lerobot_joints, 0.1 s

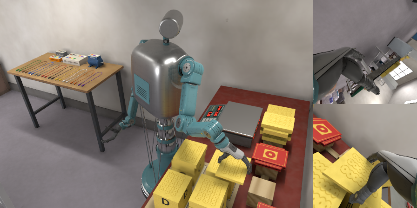R joints -29 21 113 96 48 -92 -29, -95 -701 1019, 0 -2 -100, 47 -88 2, 96, tips 16 -21 117, 21 113 120, 4 113 121. L joints -10 12 -123 27 112 -49 14, -379 236 740, -92 2 39, 39 1 92, 96, tips 15 12 123, 21 -106 124, 4 -106 125. Torso joints 400. Base. Camera -810 -1246 1933, 43 72 -54, 83 -55 -7
{"right_j1.pos": -28.8, "right_j2.pos": 20.7, "right_j3.pos": 113.3, "right_j4.pos": 95.9, "right_j5.pos": 47.8, "right_j6.pos": -91.6, "right_j7.pos": -29.3, "right_grip.pos": 100, "right_thumb_x.pos": 15.6, "right_thumb_y.pos": -20.8, "right_thumb_z.pos": 116.8, "right_index_x.pos": 21.2, "right_index_y.pos": 113.4, "right_index_z.pos": 120.0, "right_middle_x.pos": 4.3, "right_middle_y.pos": 112.9, "right_middle_z.pos": 121.1, "left_j1.pos": -9.9, "left_j2.pos": 11.8, "left_j3.pos": -122.7, "left_j4.pos": 27.0, "left_j5.pos": 112.3, "left_j6.pos": -49.1, "left_j7.pos": 13.7, "left_grip.pos": 100, "left_thumb_x.pos": 15.2, "left_thumb_y.pos": 12.0, "left_thumb_z.pos": 123.1, "left_index_x.pos": 21.2, "left_index_y.pos": -105.7, "left_index_z.pos": 124.2, "left_middle_x.pos": 4.1, "left_middle_y.pos": -106.2, "left_middle_z.pos": 125.3, "t1.pos": 400.4, "forward.pos": 0.0, "left.pos": 0.0, "turn_left.pos": 0.0}

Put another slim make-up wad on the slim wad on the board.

{"right_j1.pos": -33.5, "right_j2.pos": 21.9, "right_j3.pos": 119.7, "right_j4.pos": 86.0, "right_j5.pos": 50.9, "right_j6.pos": -90.5, "right_j7.pos": -37.6, "right_grip.pos": 100, "right_thumb_x.pos": 14.9, "right_thumb_y.pos": -20.0, "right_thumb_z.pos": 116.9, "right_index_x.pos": 21.1, "right_index_y.pos": 110.3, "right_index_z.pos": 121.3, "right_middle_x.pos": 4.3, "right_middle_y.pos": 110.4, "right_middle_z.pos": 121.7, "left_j1.pos": -9.9, "left_j2.pos": 11.8, "left_j3.pos": -122.6, "left_j4.pos": 26.9, "left_j5.pos": 112.3, "left_j6.pos": -49.1, "left_j7.pos": 13.6, "left_grip.pos": 100, "left_thumb_x.pos": 15.2, "left_thumb_y.pos": 12.0, "left_thumb_z.pos": 123.1, "left_index_x.pos": 21.2, "left_index_y.pos": -105.7, "left_index_z.pos": 124.2, "left_middle_x.pos": 4.1, "left_middle_y.pos": -106.2, "left_middle_z.pos": 125.3, "t1.pos": 400.5, "forward.pos": 0.1, "left.pos": 0.1, "turn_left.pos": 0.0}
